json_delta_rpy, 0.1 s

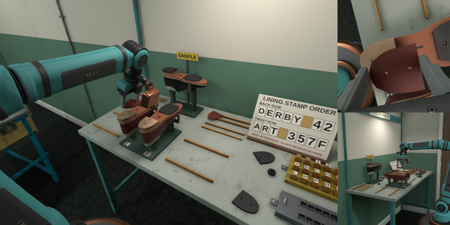R 504 -45 222, 10 33 -94, 96 -28 1, 72. Camera -123 -499 611, 78 34 -52, 36 -93 -7

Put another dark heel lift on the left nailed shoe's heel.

{"arm": {"position": {"x": -2.2, "y": 2.7, "z": -6.0}, "grip": 0.55}}
